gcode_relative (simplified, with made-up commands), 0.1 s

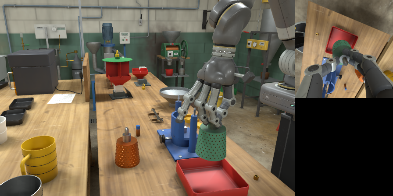R 574 134 226, 9 1 -100, 99 12 9, 21, tips 0 -22 175, 30 4 177, 0 22 178, -30 94 177. Camera 982 649 486, -35 -89 -30, -93 37 0

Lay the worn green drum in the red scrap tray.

G91 G1 X0.3 Y0.4 Z-13.7 A0.0 B0.0 C0.0 S6.5
